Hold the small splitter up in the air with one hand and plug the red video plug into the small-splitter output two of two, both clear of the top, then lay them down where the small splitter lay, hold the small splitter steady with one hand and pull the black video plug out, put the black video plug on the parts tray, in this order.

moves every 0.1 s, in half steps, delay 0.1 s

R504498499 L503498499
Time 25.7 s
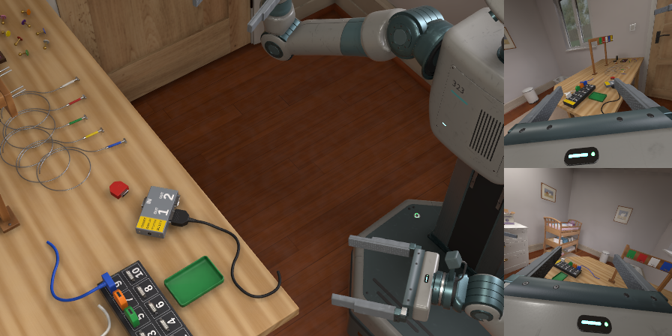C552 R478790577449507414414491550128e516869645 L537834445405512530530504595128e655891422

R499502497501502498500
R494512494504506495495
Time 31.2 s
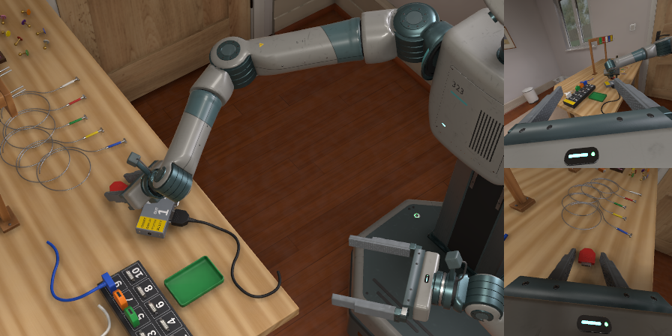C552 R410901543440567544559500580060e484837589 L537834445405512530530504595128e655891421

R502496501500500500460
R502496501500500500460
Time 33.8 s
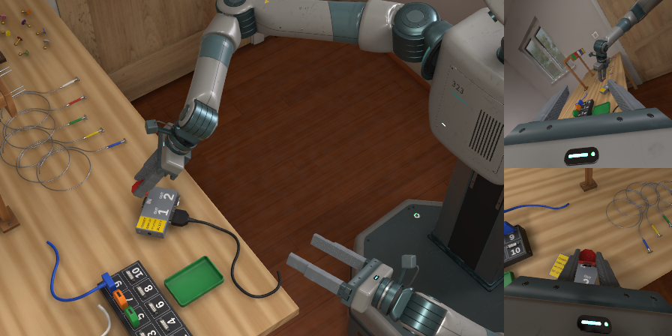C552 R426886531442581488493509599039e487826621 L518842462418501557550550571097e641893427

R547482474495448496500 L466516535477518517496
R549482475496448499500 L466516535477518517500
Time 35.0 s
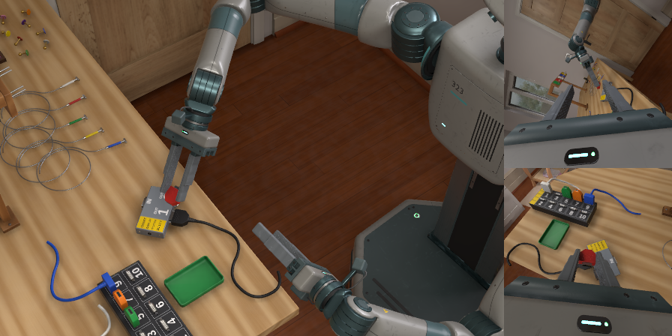C552 R448878519471577443420513558039e494822639 L501851479440507580547584528071e616887433

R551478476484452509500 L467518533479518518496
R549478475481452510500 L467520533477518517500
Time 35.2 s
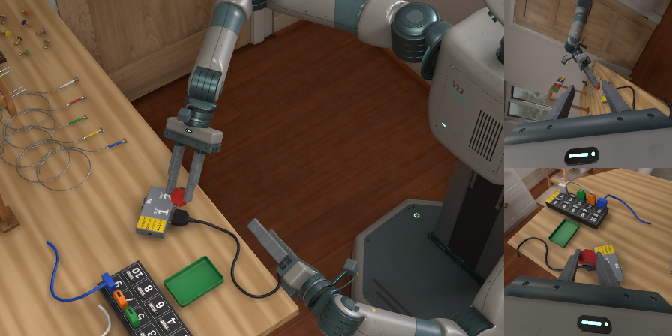C552 R452877518477574436412513546039e495822641 L498853481444509582544588521067e612885435

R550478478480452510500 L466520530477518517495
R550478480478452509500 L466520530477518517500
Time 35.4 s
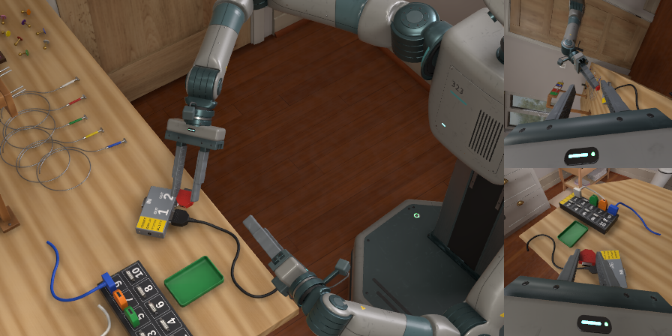C552 R456875516484570430407512534039e496822642 L495855484448511585540591513063e607883436

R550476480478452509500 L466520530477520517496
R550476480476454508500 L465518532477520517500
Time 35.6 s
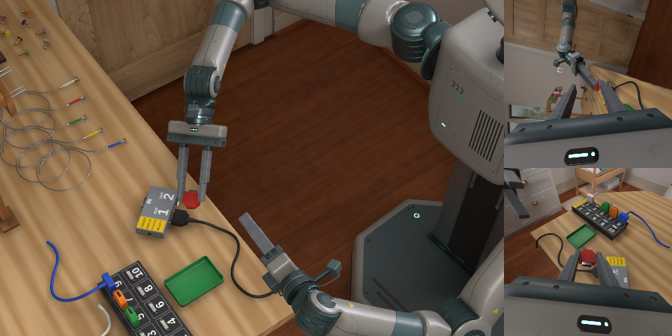C552 R460874514492566425403511520039e497823644 L492857487452514586536593506058e603880437

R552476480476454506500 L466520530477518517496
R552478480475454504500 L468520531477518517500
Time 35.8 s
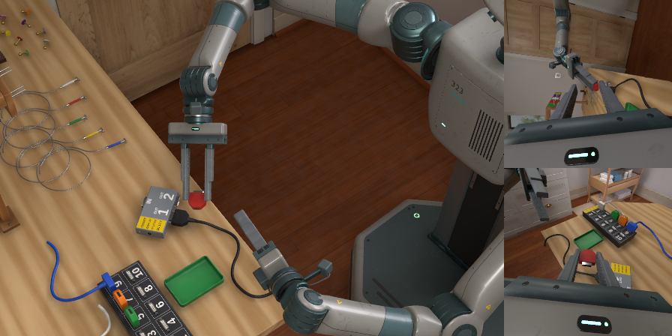C552 R463872512500561420401510507039e497824644 L489858489456517588531595498054e598877439

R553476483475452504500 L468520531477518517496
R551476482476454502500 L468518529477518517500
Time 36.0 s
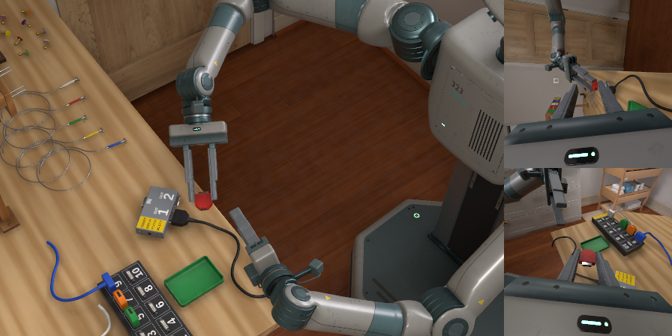C552 R467871511510556417401508494039e497826643 L486860492460520589526596490050e594873440

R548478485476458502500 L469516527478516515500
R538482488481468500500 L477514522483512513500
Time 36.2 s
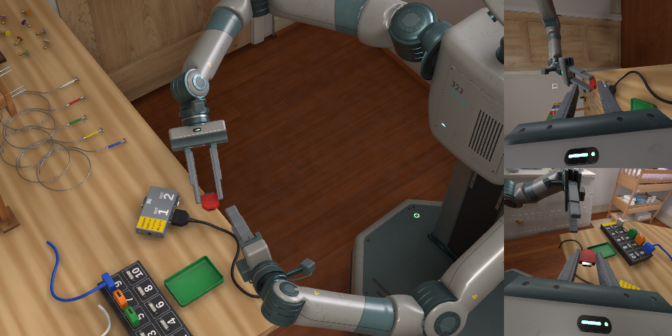C552 R471869509520550416402507480039e497829642 L483862494463524590521596483046e590870442

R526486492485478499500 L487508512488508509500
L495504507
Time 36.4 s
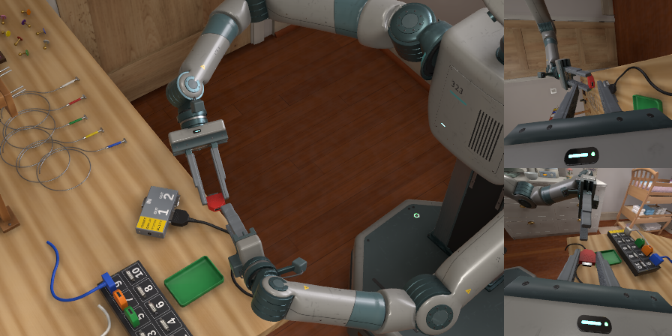C552 R474868508529545416405505470039e496832640 L481863496466527590516596477046e586866444

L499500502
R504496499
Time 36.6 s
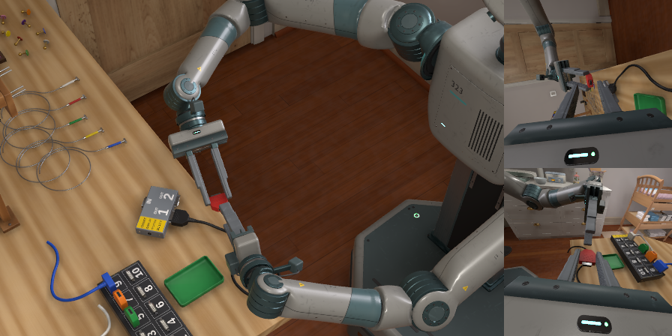C552 R476867508533542416406505466039e496833639 L480864497467529590514596475046e585865445

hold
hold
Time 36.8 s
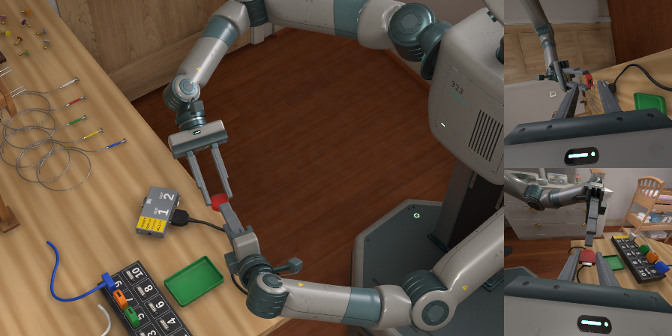C552 R476867508534542416406505465039e496833639 L480864497467529590514596474046e584865445

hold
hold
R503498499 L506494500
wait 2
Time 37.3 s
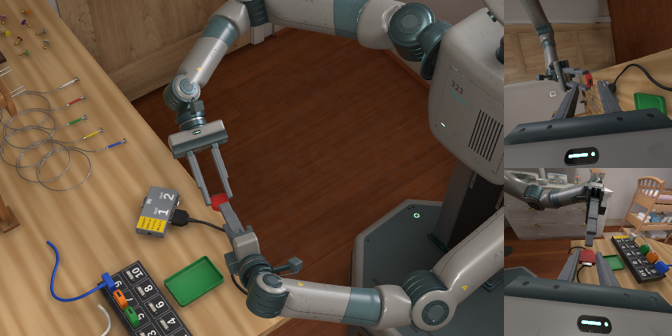C552 R476867508534542416406505465039e496833639 L480864497467529590514596474046e585865445

hold
hold
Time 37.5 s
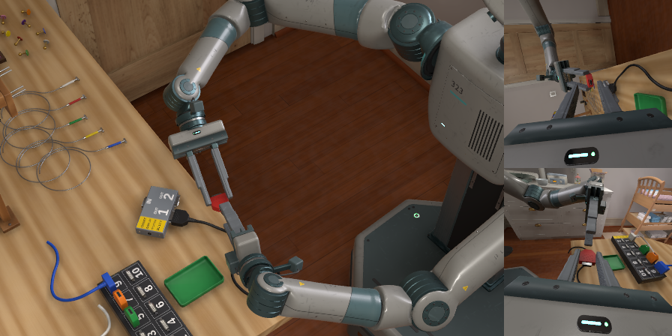C552 R476867508533542416406505465039e496833639 L480864497467529590514596474046e585865444

L502502501506500502500
L501506503511500504500
L500514506521500507500
